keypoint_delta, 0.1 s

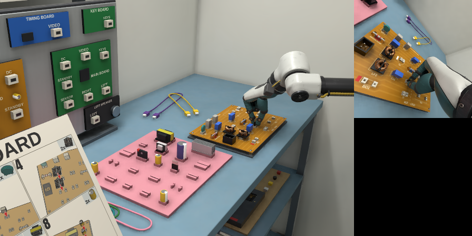R 255 452 1044, 11 98 15, -76 -1 65, 0, tips 15 37 124, 17 51 125, 7 45 63, -10 43 56, -22 42 50. Base. Camera 489, 1 40 92, 100 -3 0

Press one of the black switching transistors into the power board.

R501506500501499499501499499t504516494i501493497m500500500r500500500l500500500 B500500500
